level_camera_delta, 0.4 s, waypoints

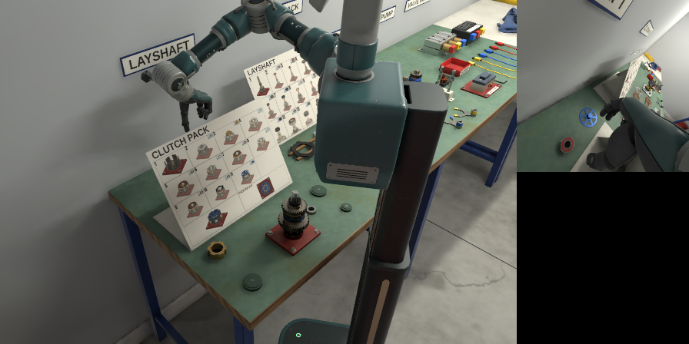R -204 716 1157, 0 100 -1, 49 1 87, 70, tips 15 4 125, 24 89 125, 6 89 125, -10 40 66, -21 39 59. Base. Camera 930, -1 62 78, 100 1 0

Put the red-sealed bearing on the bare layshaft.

R501600503500554499500t500500500i500501500m500500501r500500500l500500500 B500500500
